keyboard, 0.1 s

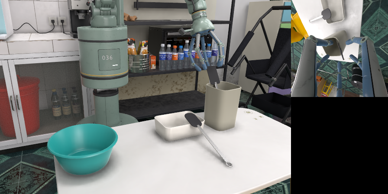R 269 206 981, 23 93 -29, 66 7 75, 76, tips 0 -44 192, 42 -14 191, 26 36 191, -26 36 191, -42 -14 191. Camera 972, 0 33 94, 100 -1 0

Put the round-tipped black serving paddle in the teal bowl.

> a5 r12 x1
